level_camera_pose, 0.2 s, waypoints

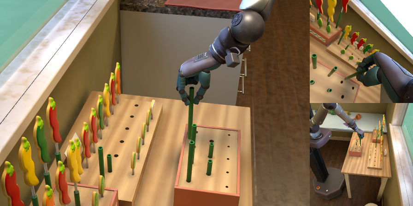R 106 619 942, -1 100 0, -99 -1 17, 3, tips 15 37 124, 24 57 125, 7 53 125, -10 41 62, -22 39 56. Base. Camera 863, 1 56 83, 100 -2 0
R527655486499600500401499517003t500500500i500500500m500500500r500500500l500500500 B500500500

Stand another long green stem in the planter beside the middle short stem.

R528656485499600500401500517000t502504499i499496499m499500500r500499501
